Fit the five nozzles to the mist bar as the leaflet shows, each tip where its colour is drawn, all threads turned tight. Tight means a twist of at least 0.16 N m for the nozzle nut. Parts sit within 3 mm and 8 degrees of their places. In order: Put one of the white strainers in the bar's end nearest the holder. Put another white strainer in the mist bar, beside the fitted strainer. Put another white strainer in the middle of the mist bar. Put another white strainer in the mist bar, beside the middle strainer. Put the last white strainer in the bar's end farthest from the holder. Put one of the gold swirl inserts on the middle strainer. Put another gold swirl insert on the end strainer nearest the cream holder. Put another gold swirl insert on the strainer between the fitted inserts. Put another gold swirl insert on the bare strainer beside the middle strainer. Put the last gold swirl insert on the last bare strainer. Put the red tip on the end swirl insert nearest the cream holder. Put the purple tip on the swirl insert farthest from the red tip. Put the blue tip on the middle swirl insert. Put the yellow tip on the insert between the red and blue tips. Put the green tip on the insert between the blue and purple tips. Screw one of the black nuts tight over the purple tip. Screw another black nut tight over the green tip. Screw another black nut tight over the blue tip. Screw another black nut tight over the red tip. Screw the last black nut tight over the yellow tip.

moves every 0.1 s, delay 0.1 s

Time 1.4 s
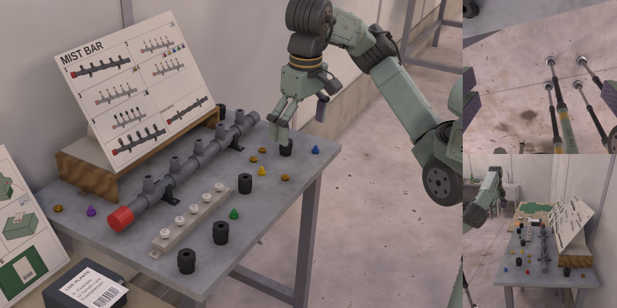C532 R537637494500600500572500569120e586617559

hold
B501502501
B503506504
B506513508
B509520512
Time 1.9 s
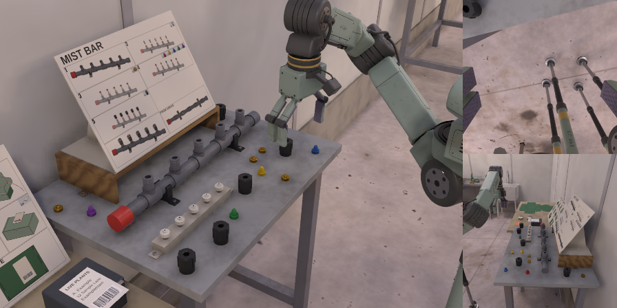C532 R536637493500600500572500569120e584617558

B512526515
B514530517
B516535520
B518539523
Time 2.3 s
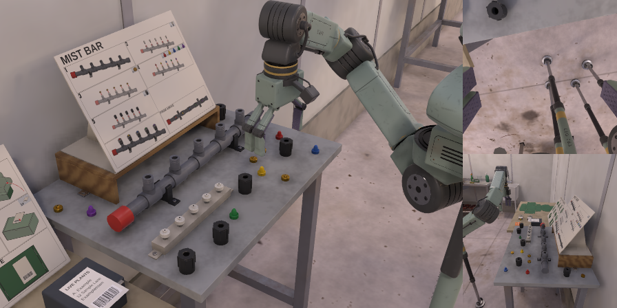C532 R523637483500600500569500573120e570617551

B519542525
B520544526
B519544526
B519542525
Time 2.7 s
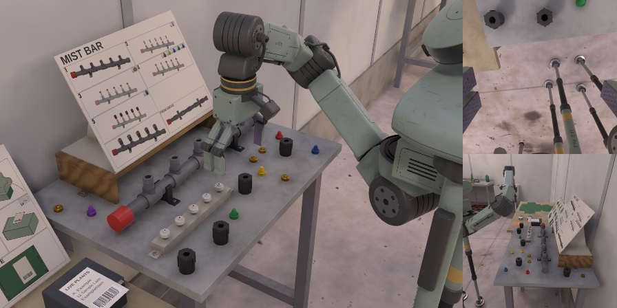C532 R502637466500600500563500577120e546617538

B518541524
B517538523
B515534520
B514530518
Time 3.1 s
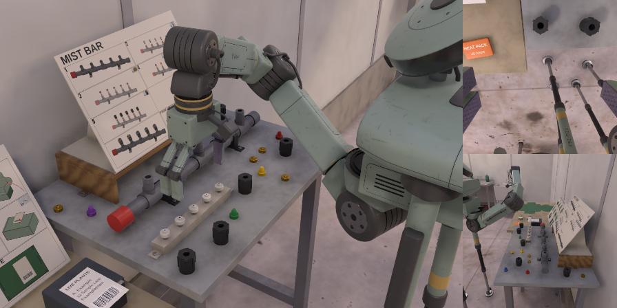C532 R485637448500600500558500582120e522617523

B512525515
B509519512
B506513507
B502505503
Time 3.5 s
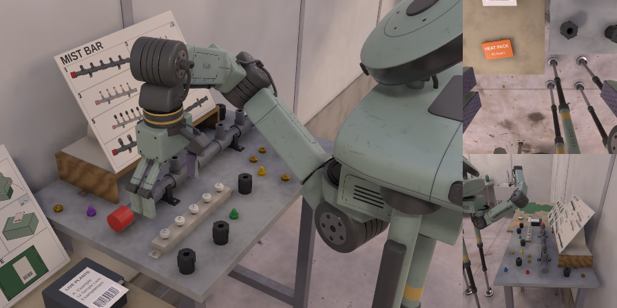C532 R475637437500600500555500584120e508617512

hold
hold
hold
hold
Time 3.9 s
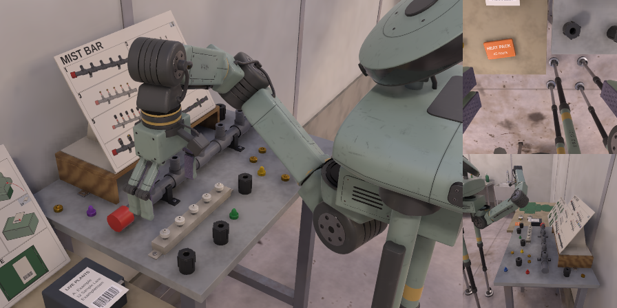C532 R475637437500600500554500584120e506617511

hold
hold
R498508509500500500460
R496518520500500500460
R493529529500500500460
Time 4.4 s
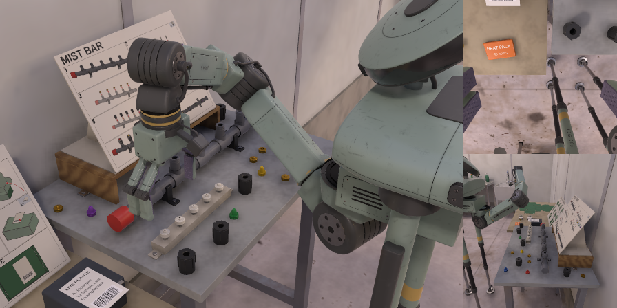C532 R474638438500600500554500584120e507617512

R492535532500500500460e512525527
R493539534500500500460e523518528
R493539535500500500460e525517527
R493539535500500500460e522520524
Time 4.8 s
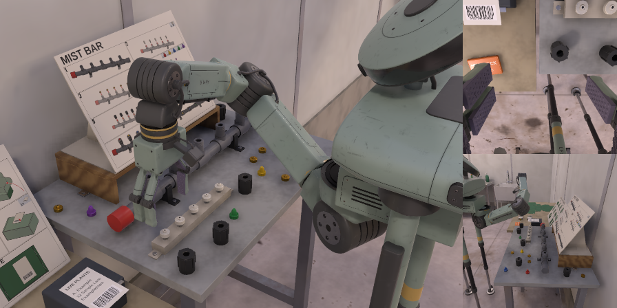C532 R471652451500600500554500584091e512627523

R492539534500500500460e525514521
R492539534500500500466e525514519
R493537533e522516517
R494532528e522508513
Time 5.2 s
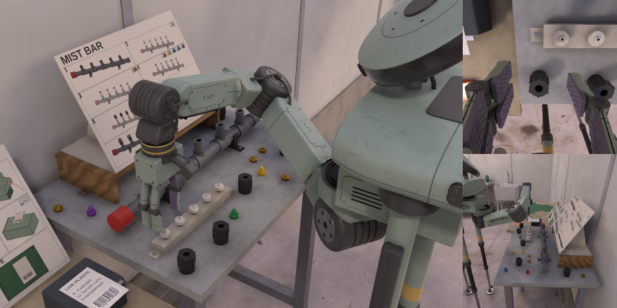C532 R467670467500600500554500584049e524636534

R495526523e519501508
R497513513
hold
hold
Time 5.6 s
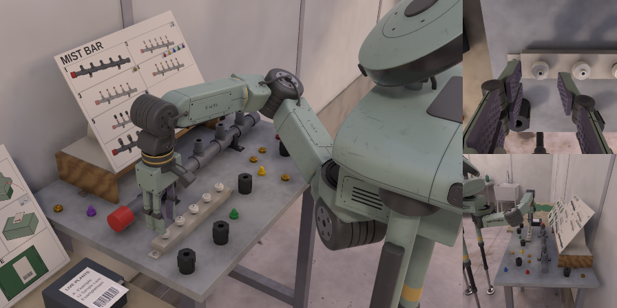C532 R466679475500600500554500584038e529636536

hold
hold
R501509499
R501517499
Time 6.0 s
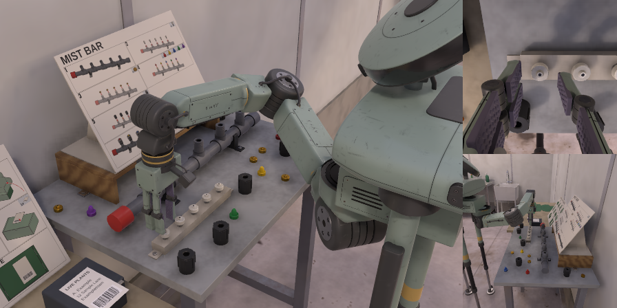C532 R466679475500600500554500584038e529636536

R501519500
R500514500
R500508499
R500503499
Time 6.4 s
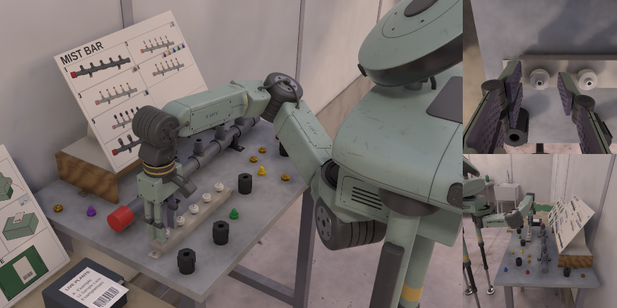C532 R466686475500600500554500584038e529639537

hold
hold
R500500500500500500475
hold
hold
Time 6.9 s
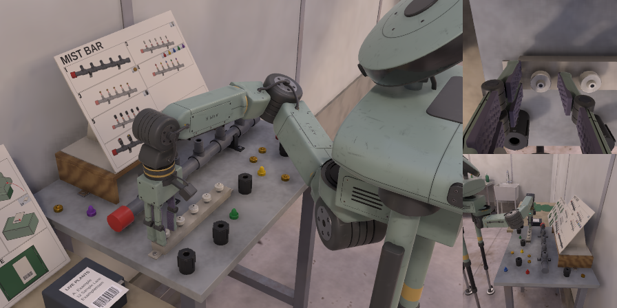C532 R466687474500600500554500584037e529640538

hold
hold
hold
hold
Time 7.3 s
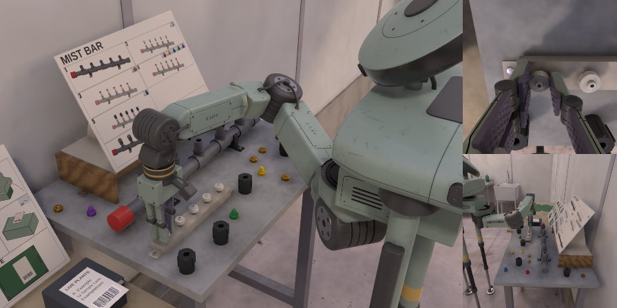C532 R466687474500600500554500584020e529640538

hold
R500493500500500500490
R500481501
R499468504
R497458508
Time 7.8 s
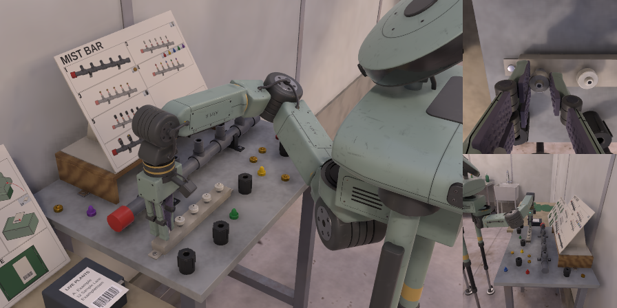C532 R466683475500600500554500584020e529638537

R494457516
R490461526
R487471535
R485479541
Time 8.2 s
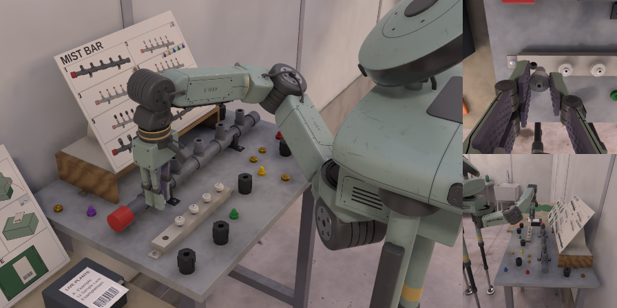C532 R463667481500600499554500584020e530632535

R484486544
R483490546
R484496541e504496500
R488502532e507489498
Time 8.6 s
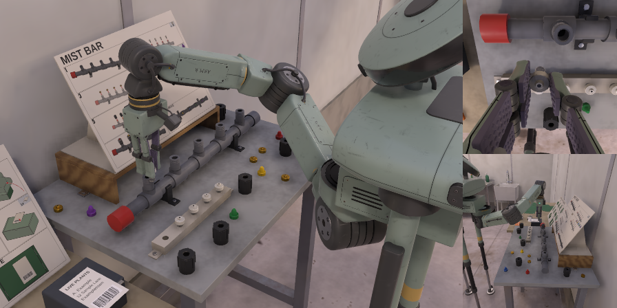C532 R457659499500600499554501584020e531633536

R492504521e507489498
R496503510
hold
hold
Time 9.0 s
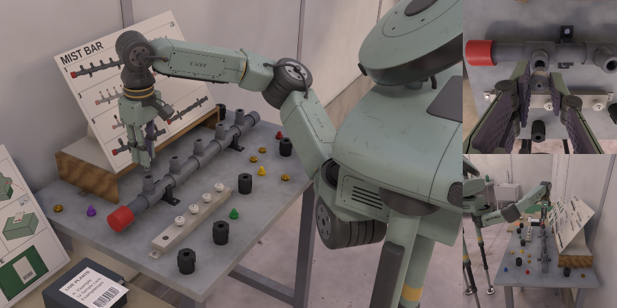C532 R453660508500600500554500584020e533629535

hold
R500510500
R500519500
R500523500
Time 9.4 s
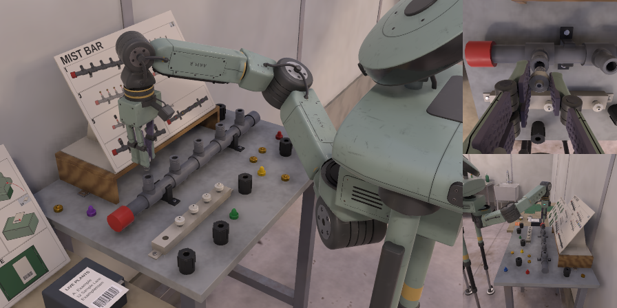C532 R453661508500600500554500584020e534630536

R500521500
R501517500
R500512500
R500507500
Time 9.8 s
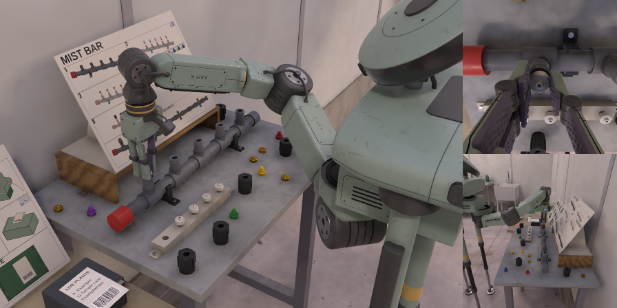C532 R453670508500600500554500584020e535634538

hold
hold
R500503500500500500518
hold
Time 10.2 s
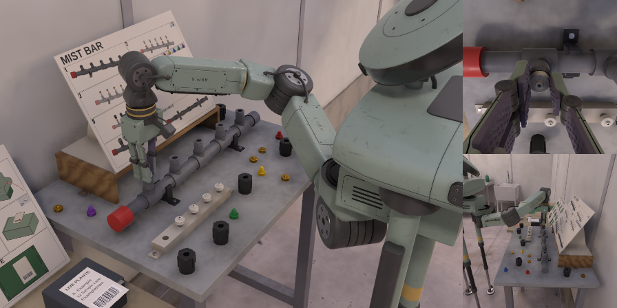C532 R453671508500600500554500584020e535635538

hold
hold
hold
hold
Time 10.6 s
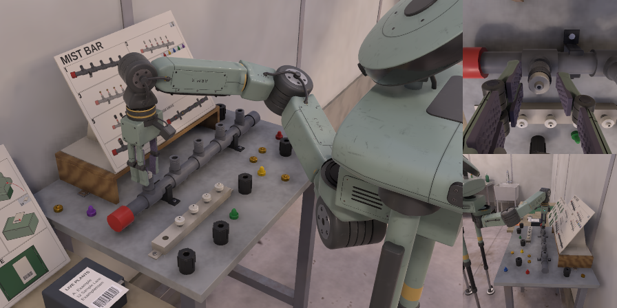C532 R453672508500600500554500584038e535635538

R503494497
R507484492
R516485482
R526498469
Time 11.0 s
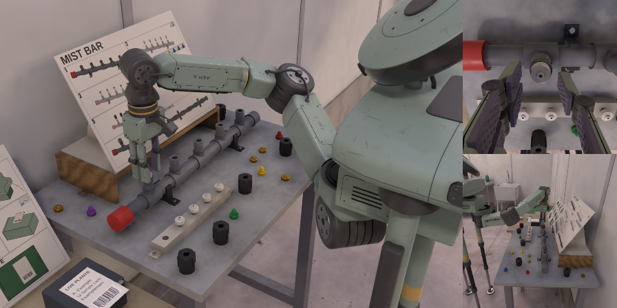C532 R455668506500600500554500584038e535634538

R533512462
R535518459e515500503
R530522465
R521524476
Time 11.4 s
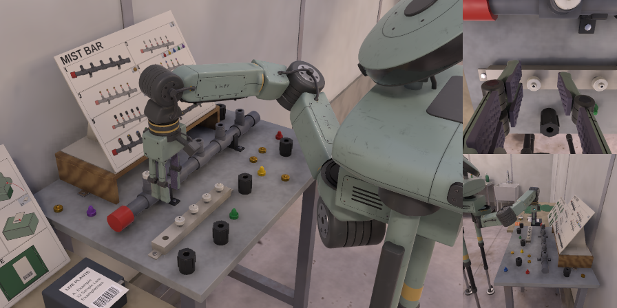C532 R469673490499600501554500584038e541633539

R511521487
R505512494
hold
hold
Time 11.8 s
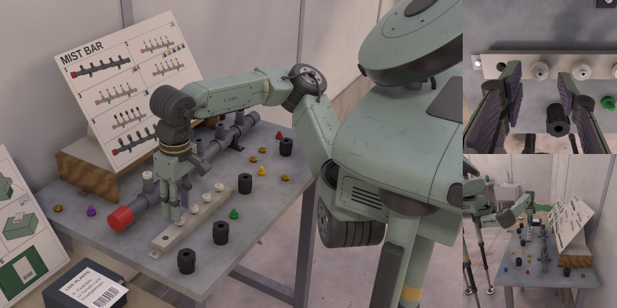C532 R473679485500600501554500584038e543635540

hold
R500508500
R500516500
R500519501
R500514501
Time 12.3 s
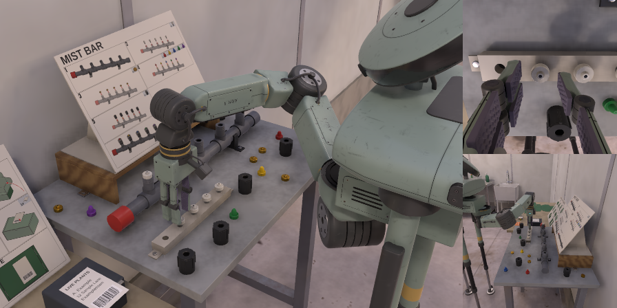C532 R473683485500600500554500584038e543636541

R500508500
R500503500
hold
R500500500
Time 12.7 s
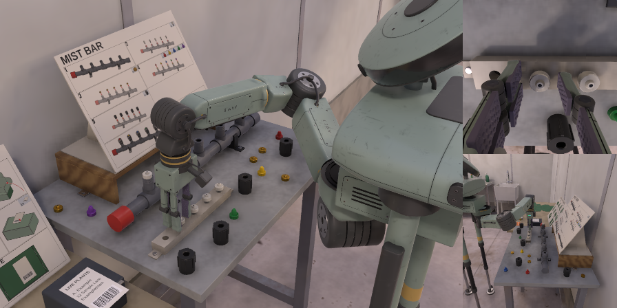C532 R473686486500600500554500584038e543638541

R500500500500500500475
hold
hold
hold
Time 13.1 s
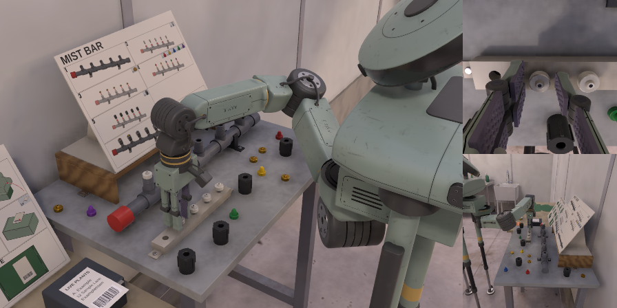C532 R473687486500600500554500584029e543638541

hold
hold
R500497500
R500485500
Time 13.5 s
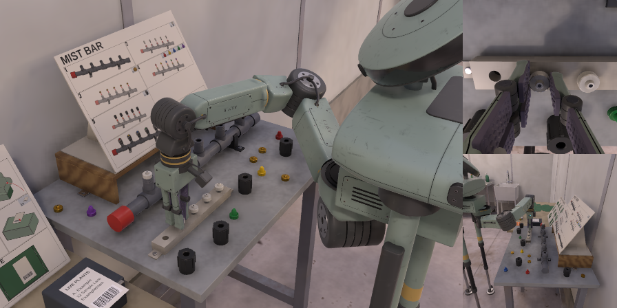C532 R473686486500600500554500584020e543638541

R499470502500500500490
R499457509
R498454518
R496459532
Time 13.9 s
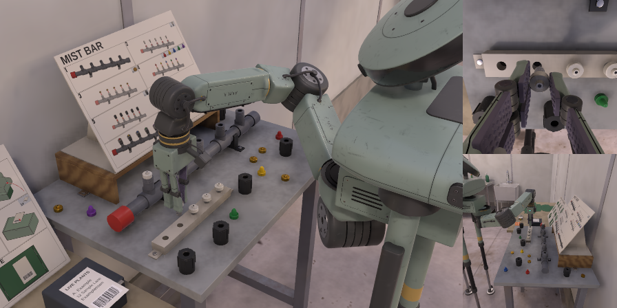C532 R473673488500600500554500584020e543634540

R494469542
R493479550e510496500
R492487554
R492492557e510495499
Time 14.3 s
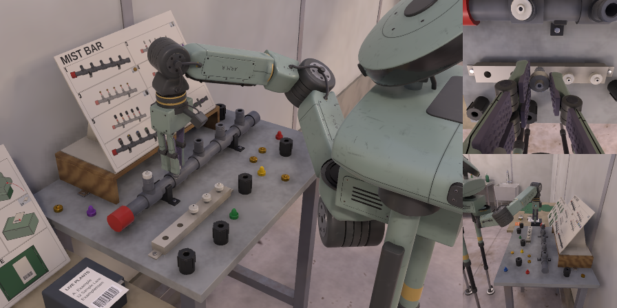C532 R470661506500600499554500584020e547631539

R493495554e510491497
R494499546e507493498
R495503535
R497504519
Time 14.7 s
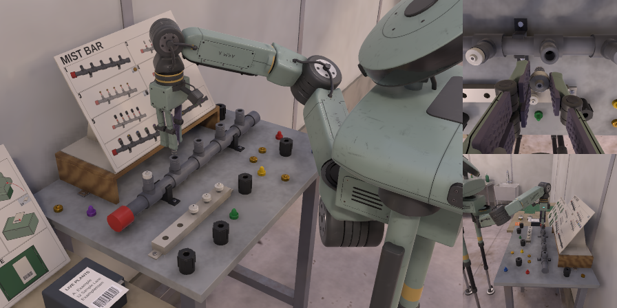C532 R467659526500600499554500584020e551629539

hold
hold
hold
R500509500
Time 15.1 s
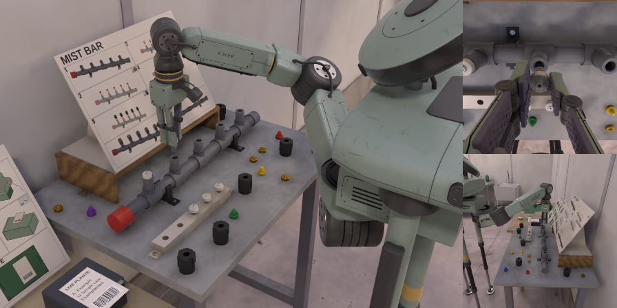C532 R467660529500600500554500584020e551630539

R500518499
R500523499
R500521499
R501517500
